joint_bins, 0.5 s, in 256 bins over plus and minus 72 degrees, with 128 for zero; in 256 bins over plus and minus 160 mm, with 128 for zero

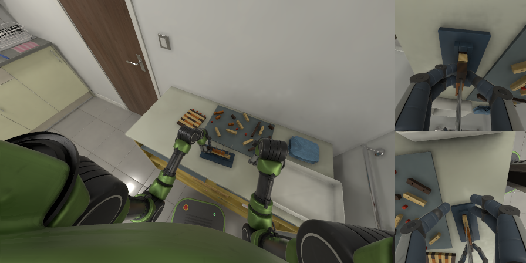R joints -4 -7 140 -12 -95 -166, 418 -219 155, 0 0 -100, -97 26 0, 34, tips 0 -26 146, 12 25 147, -12 25 147. L joints -17 -4 119 15 -71 -162, 458 18 78, -7 -42 -90, 99 -15 -1, 12, tips 0 16 146, 12 -13 146, -12 -12 147. Torso joints 678. Base. Camera 101 14 801, 53 11 -84, 21 -98 0

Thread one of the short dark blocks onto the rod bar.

128 128 128 128 128 128 70 128 128 128 128 128 128 128 128 128 128 128 127 128 129 128 25 128 132 129 128 124 129 128 124 129 128 128 128 128
